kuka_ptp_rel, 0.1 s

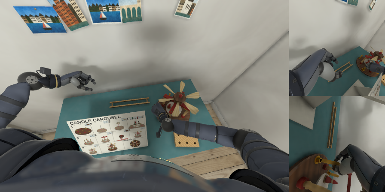R joints 36 29 -94 98 155 54 -148, 464 -46 111, 64 -30 -71, 43 90 0, 3, tips 15 33 125, 16 58 126, 7 44 69, -10 41 60, -22 40 55. L joints -29 60 26 113 101 -52 12, 420 342 361, -2 -70 -71, -100 1 1, 15, tips 15 -26 124, 15 -68 125, 6 -43 74, -10 -40 66, -21 -39 60. Torso joints 881. Base. Camera 119 11 817, 52 8 -85, 15 -99 0

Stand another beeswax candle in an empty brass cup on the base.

R: PTP_REL {A1 -0.02, A2 -0.22, A3 -0.02, A4 -0.34, A5 -0.05, A6 -0.09, A7 0.08}
R: GRIP(0.0)
L: PTP_REL {A1 0.04, A2 0.00, A3 -0.03, A4 -0.08, A5 0.05, A6 -0.02, A7 -0.08}
L: GRIP(15.0)
